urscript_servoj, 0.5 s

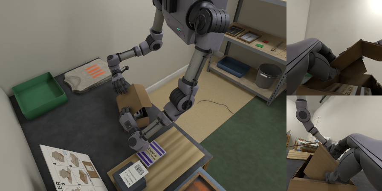R joints 1 11 81 97 -89 -78, 349 -92 121, -18 77 -62, 30 64 71, 51, tips 15 14 124, 23 80 125, 5 80 125, -14 80 122, -35 81 109. L joints 15 7 45 110 -96 -86, 375 64 112, -23 -92 -31, -47 39 -79, 6, tips 15 -36 124, 21 -57 125, 5 -57 124, -11 -55 122, -30 -55 110. Torso joints 612. Base. Camera 503 819 978, -20 -68 -70, -94 33 -6
servoj([0.0135, 0.1963, 1.4115, 1.7012, -1.5558, -1.3580]) # right
rq_move(119) # right
set_thumb([0.015, 0.014, 0.124]) # right
set_index([0.023, 0.080, 0.125]) # right
set_middle([0.005, 0.080, 0.125]) # right
set_ring([-0.014, 0.080, 0.122]) # right
set_little([-0.035, 0.081, 0.109]) # right
servoj([0.2643, 0.1296, 0.7920, 1.9122, -1.6815, -1.4960]) # left
rq_move(239) # left
set_thumb([0.015, -0.036, 0.124]) # left
set_index([0.021, -0.057, 0.125]) # left
set_middle([0.005, -0.057, 0.124]) # left
set_ring([-0.011, -0.055, 0.122]) # left
set_little([-0.030, -0.055, 0.110]) # left
set_torso([0.612])
set_base([0.000, 0.000, 0.0000])

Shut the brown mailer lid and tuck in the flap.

servoj([0.0321, 0.1874, 1.3428, 1.6939, -1.5620, -1.4107]) # right
set_middle([0.005, 0.081, 0.125]) # right
set_ring([-0.013, 0.080, 0.122]) # right
set_little([-0.035, 0.080, 0.109]) # right
servoj([0.2642, 0.1278, 0.7875, 1.9028, -1.6797, -1.4956]) # left
rq_move(254) # left
set_thumb([0.018, -0.061, 0.114]) # left
set_index([0.020, -0.043, 0.119]) # left
set_middle([0.005, -0.045, 0.117]) # left
set_ring([-0.011, -0.050, 0.120]) # left
set_base([0.000, 0.000, -0.0001])
